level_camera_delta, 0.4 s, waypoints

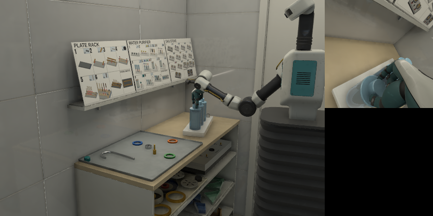R 213 456 1954, -1 100 0, -23 0 97, 20, tips 17 24 124, 16 73 125, 7 45 63, -10 43 56, -22 41 51. Base. Camera 654, 0 24 97, 100 0 0

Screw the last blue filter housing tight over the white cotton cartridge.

R502501500500601499485t500521494i503475493m500500500r500500500l500500500 B500500500
